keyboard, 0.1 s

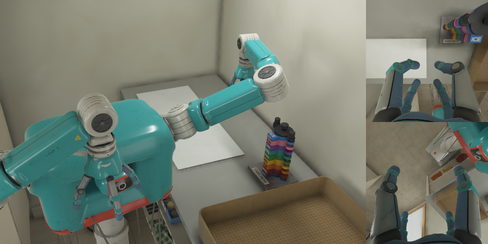R -168 612 653, 0 100 0, 88 0 47, 126, tips 0 -73 123, 72 0 123, 0 72 123, -72 0 123. L 246 738 1374, 0 100 0, 91 0 -42, 45, tips 0 29 123, 28 0 123, 0 -29 123, -29 0 123. Base. Camera 1925, 0 54 84, 100 0 0

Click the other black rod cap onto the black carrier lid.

esc
